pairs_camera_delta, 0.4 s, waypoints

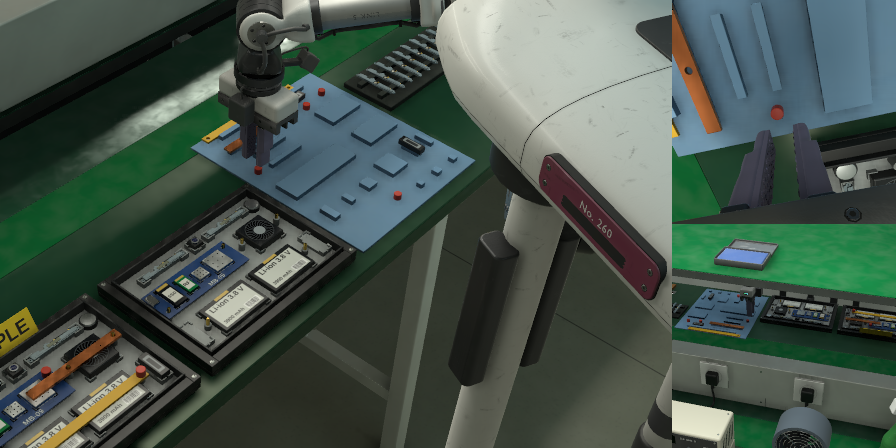R -117 -104 1593, -8 74 67, 77 47 -43, 17. Base. Camera 1040, 7 -74 -67

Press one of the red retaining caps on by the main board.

position x=+3 y=-4 z=+9 rotation rx=+0.3 ry=+0.0 rz=+0.0 | base forward=+0 left=+0 turn_left=+0.0
